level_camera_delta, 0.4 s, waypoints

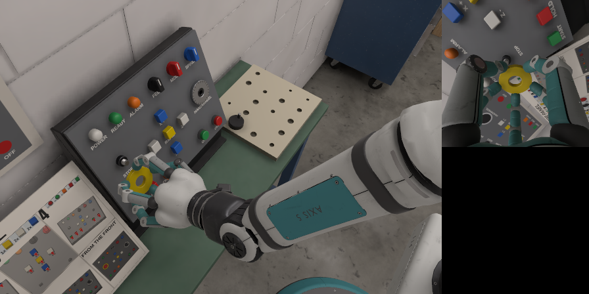R -125 594 319, -73 43 52, -58 0 -81, 51, tips 0 -34 146, 32 -11 146, 20 27 146, -19 27 146, -32 -10 146. Base. Camera 831, 3 83 56, 100 -4 0

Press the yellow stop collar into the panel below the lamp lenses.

R480507537504501506486t500503499i494502498m497496498r502495499l505502498 B500501500
